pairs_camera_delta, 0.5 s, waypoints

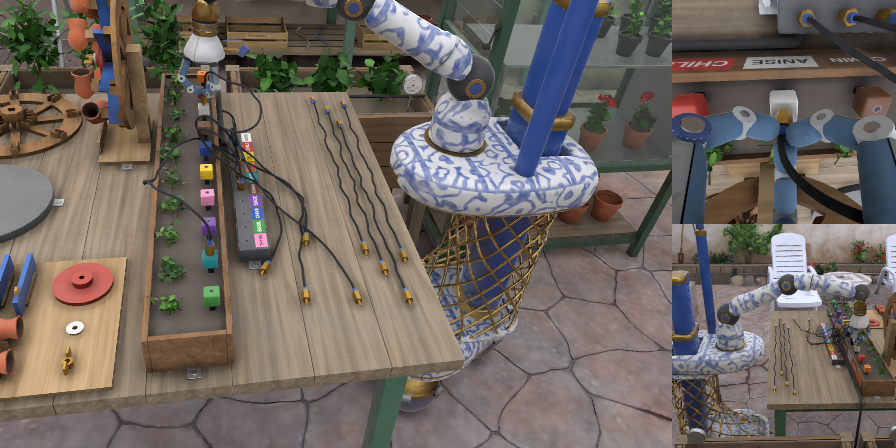R -319 -312 1396, -14 82 56, -32 49 -81, 6, tips 0 -13 134, 8 6 130, -8 6 130. Base. Camera 805, 9 -77 -63

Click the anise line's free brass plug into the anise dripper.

position x=-2 y=+20 z=+14 rotation rx=-0.2 ry=+0.2 rz=-0.3 grip=+14 thumb thumb_x=+0 thumb_y=+26 thumb_z=-24 index index_x=-26 index_y=-17 index_z=-29 middle middle_x=+26 middle_y=-17 middle_z=-29 | base forward=+0 left=+0 turn_left=+0.0
